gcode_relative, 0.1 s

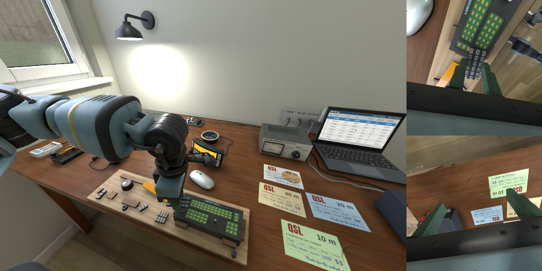R 412 -317 193, 0 0 -100, 0 100 0, 110. L 430 163 90, 1 1 -100, -97 -23 -1, 27. Base. Camera 241 28 437, 80 26 -53, 31 -95 0

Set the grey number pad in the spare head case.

T2 G91 G1 X-1.5 Y-14.9 Z-5.3 A0.1 B0.2 C-4.2 S24.1
